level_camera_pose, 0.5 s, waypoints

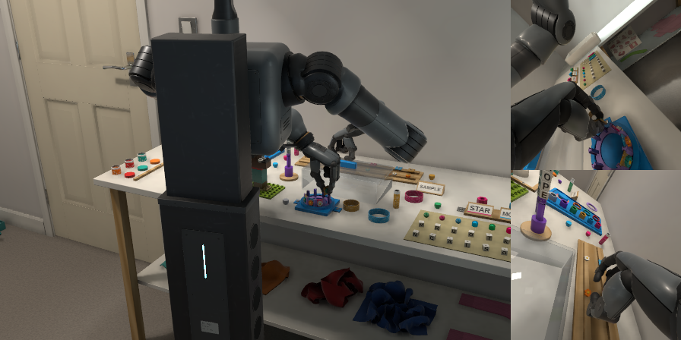R 276 684 1753, -1 100 1, -57 -1 82, 10, tips 17 28 108, 26 64 109, 6 44 75, -13 40 66. L 187 653 1451, 11 99 -5, -91 13 39, 0, tips 16 -35 123, 24 -54 125, 6 -45 64, -14 -43 56. Base. Camera 725, -1 38 93, 100 3 0
R569671688499600501443499582010t500500500i500500500m500500500r500500500 L547663613511599495409513539000t500500500i500500500m500500500r500500500 B500500500

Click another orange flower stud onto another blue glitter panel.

R569677688499600500443499582010 L547666612509600497407509536000t503490497i499511495r500500501
